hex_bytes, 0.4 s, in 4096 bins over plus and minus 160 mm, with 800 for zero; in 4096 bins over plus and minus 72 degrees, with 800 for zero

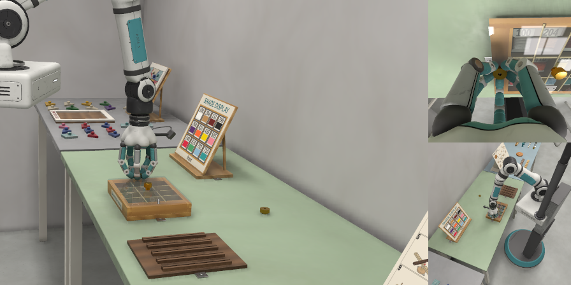R -200 478 1693, 0 100 0, -55 0 -83, 22, tips 0 -18 147, 18 -7 147, 12 16 146, -11 15 146, -18 -6 146. Base. Camera 1394, 1 21 98, 100 -6 0

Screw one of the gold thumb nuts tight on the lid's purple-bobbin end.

8008008007FF8007ABDA580076F8438A87E584E86E88984F7C388284275A7D184D800800800
